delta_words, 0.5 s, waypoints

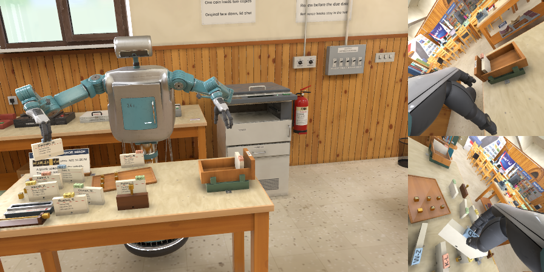R -724 376 1288, 0 100 0, 71 0 -71, 13, tips 14 30 124, 21 57 125, 4 58 125. L 74 411 1522, 0 100 0, -53 0 85, 96, tips 15 12 123, 21 -106 124, 4 -106 125. Base. Camera 631, -1 30 96, 100 5 0

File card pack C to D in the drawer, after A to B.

R up 1 tipaway 0 close 13t502519494i499487495m501494497 L right 1 B514578643
